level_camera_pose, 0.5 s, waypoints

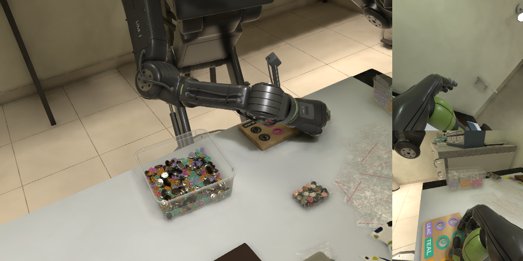R 219 590 753, 6 79 61, 99 0 -11, 5, tips 18 32 105, 18 62 107, 7 44 73, -10 40 65, -21 40 59. L 293 212 619, -79 11 -60, -57 22 79, 96, tips 15 12 123, 21 -106 124, 4 -106 125, -13 -107 122, -28 -104 102. Camera 602, -5 62 78, 100 9 0
R555647438506579561599500489005t500500500i500500500m500500500r500500500l500500500 L573553405421511440443522579096t500500500i500500500m500500500r500500500l500500500

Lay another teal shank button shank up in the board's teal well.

R553642438500594533600498506009t500497501i499502501m500500501r500500501l500499501
